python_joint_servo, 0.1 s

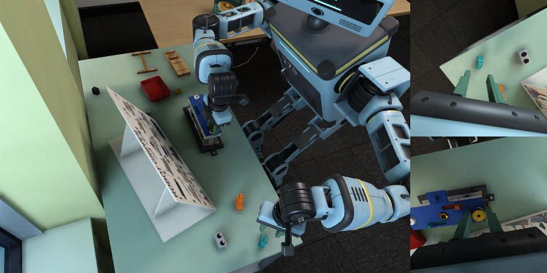R joints 120 0 -81 77 -95 99 79, 509 66 105, 0 -1 -100, 4 100 -1, 32. L joints 122 68 -86 94 90 -93 69, 519 443 93, 0 -1 -100, 69 -73 1, 36. Torso joints 331. Base. Camera 857 549 874, -32 -49 -81, -89 44 9
right.servo_j([2.091, -0.002, -1.420, 1.348, -1.652, 1.719, 1.379])
right.gripper.move(0.032)
left.servo_j([2.122, 1.189, -1.503, 1.634, 1.574, -1.622, 1.204])
left.gripper.move(0.036)
torso.move(0.331)
base.move(0.000, 0.000, 0.000)

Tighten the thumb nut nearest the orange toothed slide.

right.servo_j([2.099, 0.000, -1.430, 1.348, -1.641, 1.711, 0.868])
